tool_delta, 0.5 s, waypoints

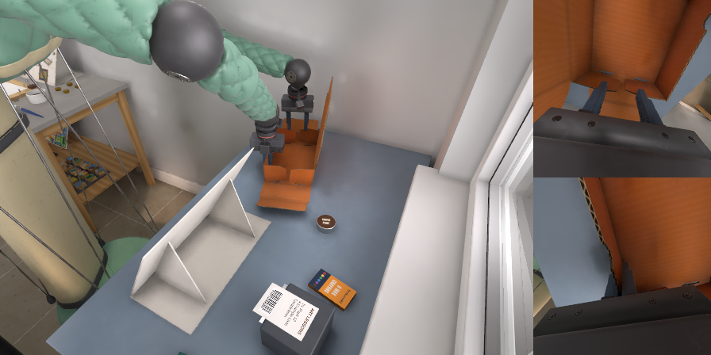R -18 681 885, 1 100 1, 98 -1 -21, 3. L 94 616 1030, 2 100 0, -98 2 21, 51. Base. Camera 700, -2 64 77, 100 4 0

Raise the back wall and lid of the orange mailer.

R498499511501499501519 L501502506498500500505 B500500500
